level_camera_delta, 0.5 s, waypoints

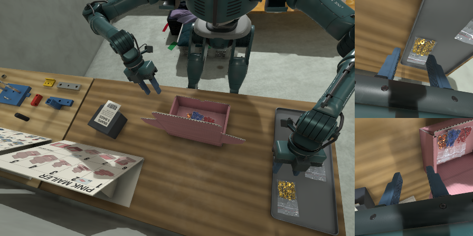R -187 556 388, 23 93 -29, 93 -30 -22, 44. L 250 605 77, -3 94 -34, 99 -2 -14, 48. Base. Camera 702, -14 90 42, 99 16 0

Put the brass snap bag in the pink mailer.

R500500500500500500500 L522515421494494500500 B500500500
